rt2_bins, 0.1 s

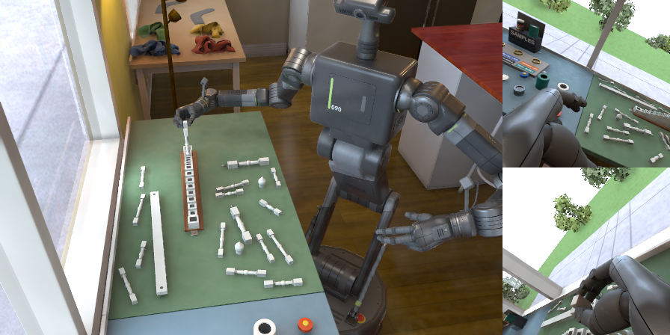R 203 -607 988, 74 67 -6, 67 -74 -1, 10, tips 14 34 124, 23 58 125, 6 59 125, -11 43 56, -22 42 51. L 365 297 1076, -22 -84 -50, -97 25 0, 96, tips 15 12 123, 23 -106 124, 6 -106 125, -10 -40 66, -22 -39 60. Base. Camera 1276 499 1893, -65 -48 -59, -59 81 0

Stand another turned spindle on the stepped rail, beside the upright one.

0 128 128 126 128 128 128 255 128 128 128 128 128 128 128 128 128 128 128 128 128 128 128 128 128 128 128 128 128 0 128 128 128 128 128 128 128 128 128 128 128 128 128 128 128 128 128 128
